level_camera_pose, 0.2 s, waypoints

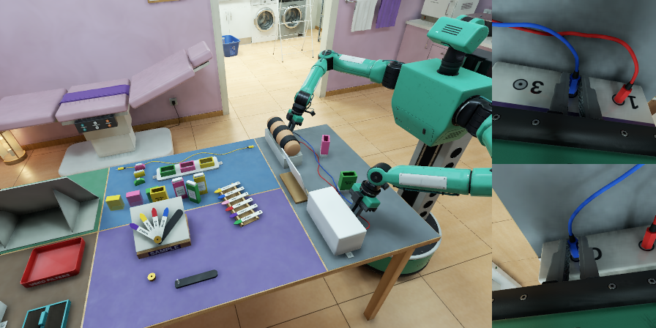R 204 863 1335, -32 94 -9, 27 0 -96, 13. L 379 863 714, -32 94 -9, 28 0 -96, 13. Base. Camera 1732, -3 63 78, 100 5 0
R551716584468594491527500404013 L595716428468594491528500404013 B500500500

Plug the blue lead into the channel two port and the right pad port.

R548716583467594490527500404000 L592716428467594491528501404000
